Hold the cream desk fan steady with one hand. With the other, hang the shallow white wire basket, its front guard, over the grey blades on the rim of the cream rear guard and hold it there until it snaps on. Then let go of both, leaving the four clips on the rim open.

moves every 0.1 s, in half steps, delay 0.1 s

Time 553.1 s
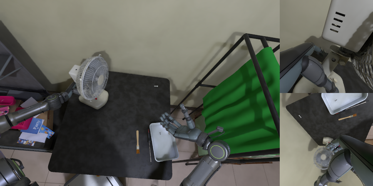C562 R561666312443482580471596500114t518487646i525625648m505625649r485625644l467623623e562694207 L437745379585549519521501402114t518513647i528376648m508376649r488452579l475453571e339695286

L473490491500494500500
L460484487500490498500
L451482482498490498500
L443476477498486500500
L438474473498486502500
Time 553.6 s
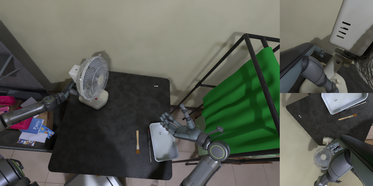C562 R561666312443482580471596500114t518487646i525625648m505625649r485625644l467623623e561694207 L430743378584549523526500404114t518513647i528376648m508376649r488452579l475453571e335691284

L438470469498484504500
R500498496 L444468467498486504500
L463476474
L480486484
L493494493
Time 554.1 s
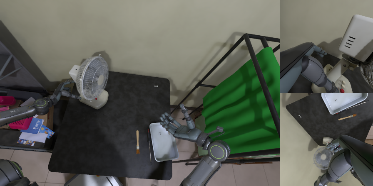C562 R561665311443482580471596500114t518487646i525625648m505625649r485625644l467623623e561694207 L420738373580551530535500406114t518513647i528376648m508376649r488452579l475453571e326679282

hold
hold
hold
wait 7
L506500465501508508500
L514502432502518516500
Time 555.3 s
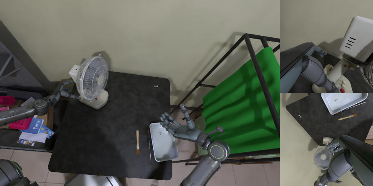C562 R561666312443482580471596500114t518487646i525625648m505625649r485625644l467623623e561694207 L419738372581551530535500406114t518513647i528376648m508376649r488452579l475453571e326678282

L522504397501528524500
L528502380503532528500
L534500369504536530500
L538498364506538530500
L546494361508538529500
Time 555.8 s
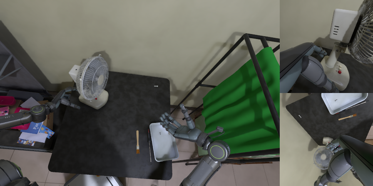C562 R561665311443482580471596500114t518487646i525625648m505625649r485625644l467623623e561694207 L423740354576562518519505402114t518513647i528376648m508376649r488452579l475453571e322676275

L554490365510540529500
L563488371512538529500
L572488380513538527500
L584490395513538525500
L596494408511538523500
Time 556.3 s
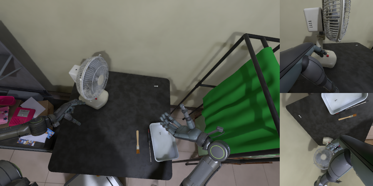C562 R561665311443482580471596500114t518487646i525625648m505625649r485625644l467623623e561694207 L434739328565576506493514401114t518513647i528376648m508376649r488452579l475453571e321682263

L607498423509540521500
L621502431504544520500
L632506440502548516500
L639506449499552512500
L642508459499552508500
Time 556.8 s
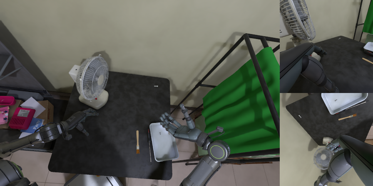C562 R561666312443482580471596500114t518487646i525625648m505625649r485625644l467623623e561694208 L454740313553585495466517408114t518513647i528376648m508376649r488452579l475453571e338707255

L641506467497554506500
L644506473495552505500
L644504476495552505500
L646502474494552503500
L645498470495552505500
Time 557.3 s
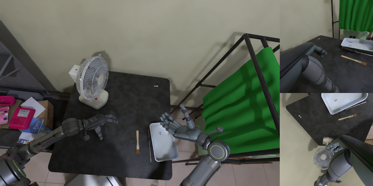C562 R561666312443482580471596500114t518487646i525625648m505625649r485625644l467623623e561694208 L481743306544587477436513425114t518513647i528376648m508376649r488452579l475453571e368727262

L644494458495552505500
L638490445497552506500
L631486432499552506500
L623484421501552506500
L614486410502552504500
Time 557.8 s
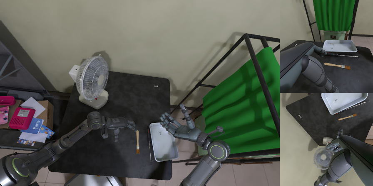C562 R561666312443482580471596500114t518487646i525625648m505625649r485625644l467623623e561694208 L508742297530587462413508451114t518513647i528376648m508376649r488452579l475453571e404736267

L609488402502550504500
L599500403504548503500
L590514411504542502500
L572532427502534502500
L552546447502522502500
